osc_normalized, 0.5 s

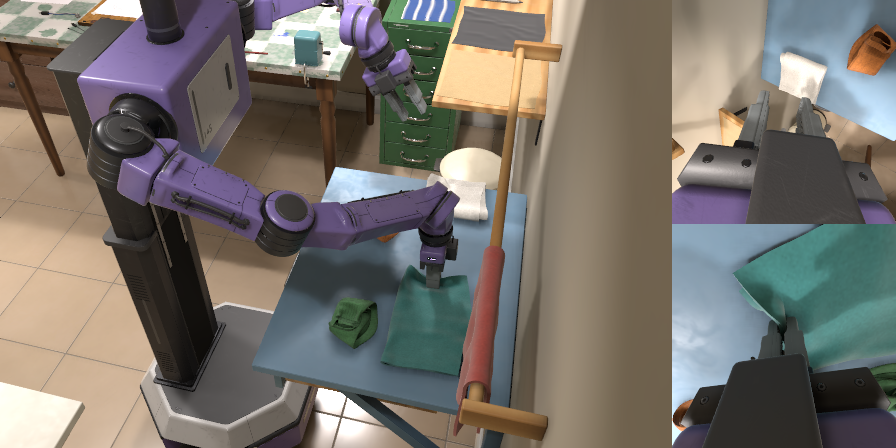R 583 -27 798, 6 -6 -100, 0 -100 6, 8. L 485 174 1090, 53 0 -85, -85 0 -53, 35. Base. Camera 648 -963 1865, -21 69 -70, 97 26 -3

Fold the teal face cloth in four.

[0.005, -0.031, 0.145, 0.052, -0.001, -0.009, 0.83, 0.000, 0.000, 0.000, 0.000, 0.000, 0.000, 0.27, 0.000, 0.000, 0.000]
